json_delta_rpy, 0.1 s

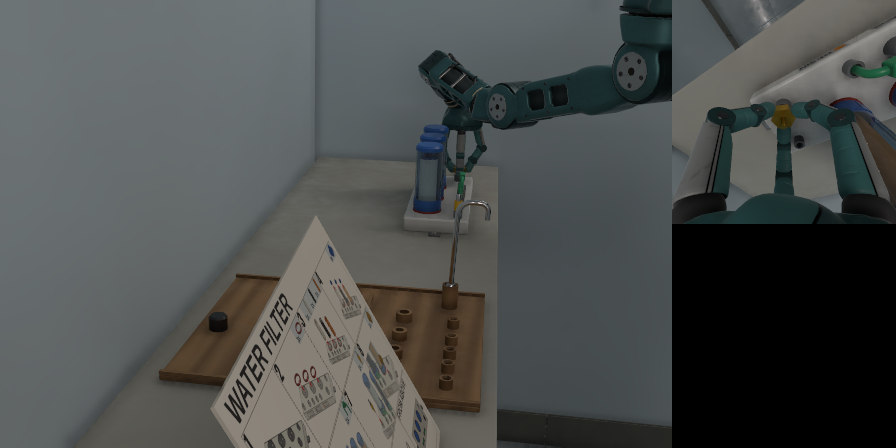R 504 -395 61, -1 0 -100, 70 71 -1, 22, tips 0 -20 151, 16 9 151, -16 9 151. Base. Camera -17 1489 554, 38 -87 -31, -91 -41 1

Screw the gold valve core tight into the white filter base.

{"arm": {"position": {"x": 0.2, "y": 0.3, "z": 0.1}, "grip": 0.05, "thumb": {"thumb_x": 0.0, "thumb_y": -2.4, "thumb_z": 1.0}, "index": {"index_x": 4.1, "index_y": 2.6, "index_z": 2.1}, "middle": {"middle_x": -4.3, "middle_y": 2.4, "middle_z": 2.4}}}
